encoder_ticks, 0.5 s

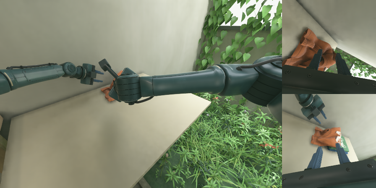R joints 104 3 -96 100 -145 66 40, 515 163 182, 82 43 -38, 56 -46 69, 38. L joints 105 53 -116 68 122 -22 -104, 709 356 111, 80 -30 -52, 52 -8 85, 39. Torso joints 267. Base. Head 8 33. Camera 117 12 395, 83 12 -54, 14 -99 0
3235,2081,954,3180,396,2802,2508,38,3240,2645,726,2826,3431,1794,862,39,267,0,0,2048,2140,2423

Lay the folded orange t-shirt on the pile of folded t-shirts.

3235,2081,954,3181,396,2802,2509,38,3246,2635,695,2841,3460,1831,1078,39,267,0,0,2048,2139,2424
